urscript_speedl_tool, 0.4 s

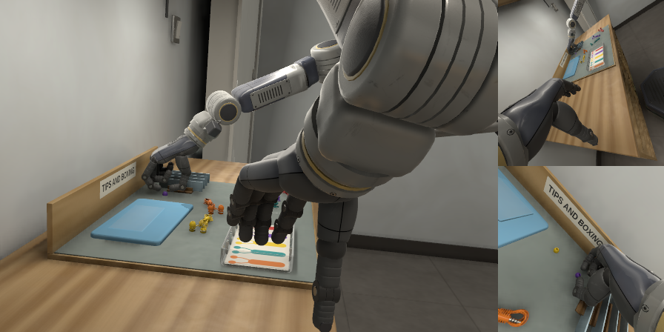R -171 297 1050, -5 100 -1, -99 -5 -16, 7, tips 17 31 106, 18 63 108, 7 43 74, -10 40 66, -21 39 59. L 53 168 384, -6 98 19, 30 20 -93, 96, tips 15 12 123, 21 -106 124, 4 -106 125, -13 -107 122, -28 -104 102. Base. Camera 313, 2 21 98, 100 -8 0

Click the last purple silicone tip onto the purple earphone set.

speedl(in_tool([0.002, 0.000, 0.021, 0.00, 0.00, 0.00]), a=5) # right
rq_move(236) # right
set_thumb([0.000, 0.000, 0.000]) # right
set_index([0.000, 0.000, 0.000]) # right
set_middle([0.000, 0.000, 0.000]) # right
set_ring([0.000, 0.000, 0.000]) # right
set_little([0.000, 0.000, 0.000]) # right
speedl(in_tool([0.000, 0.000, 0.000, 0.00, 0.00, 0.00]), a=5) # left
rq_move(0) # left
set_thumb([0.000, 0.000, 0.000]) # left
set_index([0.000, 0.000, 0.000]) # left
set_middle([0.000, 0.000, 0.000]) # left
set_ring([0.000, 0.000, 0.000]) # left
set_little([0.000, 0.000, 0.000]) # left
set_base([0.000, 0.000, 0.000])
